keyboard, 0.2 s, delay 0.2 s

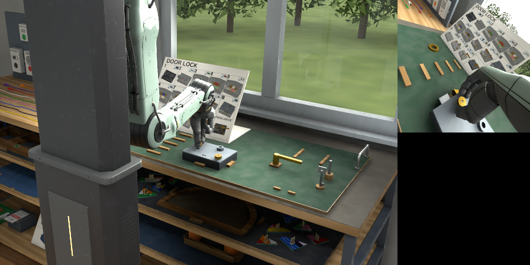R 9 670 1599, 0 100 0, 12 0 99, 30, tips 20 32 148, 31 81 150, 8 81 150, -13 48 80. Base. Camera 735, 0 37 93, 100 -1 0

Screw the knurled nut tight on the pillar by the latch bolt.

> q13
